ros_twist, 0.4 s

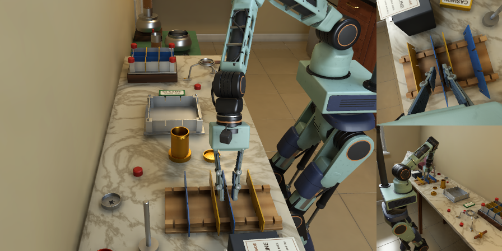R 449 449 56, 0 35 -94, 100 0 0, 22. Base. Camera 611 1157 704, -6 -85 -53, -100 7 1

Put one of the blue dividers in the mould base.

twist: {linear: {x: 0.000, y: 0.000, z: -0.003}, angular: {x: 0.00, y: 0.00, z: 0.00}}
gripper: {position: 0.000}
cmd_vel: {linear: {x: 0.000, y: 0.000}, angular: {z: 0.000}}
